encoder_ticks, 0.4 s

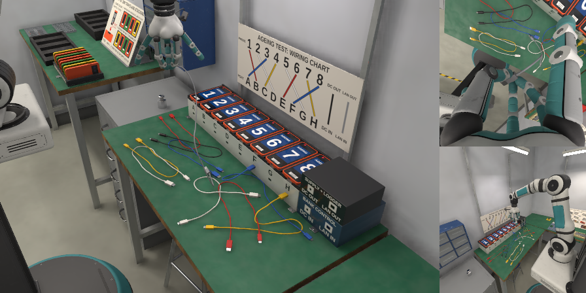R joints 12 9 101 0 70 103, 538 -102 389, -1 0 -100, -42 -91 1, 10, tips 0 -14 146, 100 -33 140, 7 11 146, -7 11 146, -94 -31 143. Torso joints 737. Base. Camera 89 -1151 861, 42 71 -57, 86 -52 -1
2185,2154,3199,2046,2842,3215,10,0,-14,146,100,-33,140,7,11,146,-7,11,146,-94,-31,143,737,0,0,2048

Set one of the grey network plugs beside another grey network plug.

2188,2149,3200,2046,2839,3206,0,0,4,134,100,-33,140,-2,-3,137,2,-3,137,-94,-31,143,737,0,0,2048
